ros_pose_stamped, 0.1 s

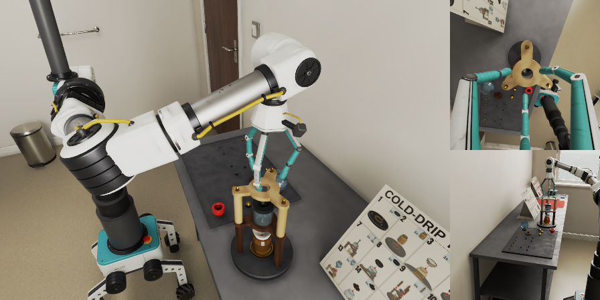R 474 -532 1062, -3 0 -100, -96 27 3, 73, tips 0 -41 199, 37 22 199, -38 22 199. Base. Camera 230 -982 1497, 25 78 -57, 94 -34 -5
pose: {position: {x: 0.4743, y: -0.5319, z: 1.0616}, orientation: {x: 0.606, y: -0.795, z: -0.012, w: 0.012}}
gripper: {position: 0.0729}
thumb: {thumb_x: 0.0000, thumb_y: -0.0412, thumb_z: 0.1991}
index: {index_x: 0.0374, index_y: 0.0217, index_z: 0.1990}
middle: {middle_x: -0.0381, middle_y: 0.0222, middle_z: 0.1992}
base: {forward: 0.0000, left: 0.0000, turn_left: 0.000}

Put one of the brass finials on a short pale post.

pose: {position: {x: 0.4843, y: -0.4764, z: 1.0874}, orientation: {x: 0.572, y: -0.820, z: -0.010, w: 0.010}}
gripper: {position: 0.0522}
thumb: {thumb_x: 0.0000, thumb_y: -0.0296, thumb_z: 0.1991}
index: {index_x: 0.0275, index_y: 0.0157, index_z: 0.1990}
middle: {middle_x: -0.0282, middle_y: 0.0162, middle_z: 0.1992}
